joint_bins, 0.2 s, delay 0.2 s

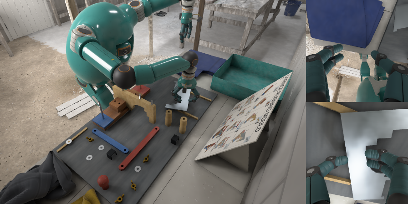R joints 101 46 -67 83 -99 92 45, 573 -111 24, 1 -4 -100, -97 -24 0, 33, tips 0 -26 130, 12 23 131, -12 26 131. L joints 112 80 -59 119 -70 100 -23, 428 216 204, 0 -1 -100, 0 -100 1, 60, tips 0 39 145, 12 -38 147, -12 -38 147. Torso joints 380. Base. Camera 785 -827 686, -36 65 -67, 88 47 -2

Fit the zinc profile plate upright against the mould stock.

129 129 128 130 127 128 129 38 128 128 128 128 128 128 128 128 128 128 128 128 128 128 128 128 122 128 128 128 128 128 128 128 128 128 128 128 128 128
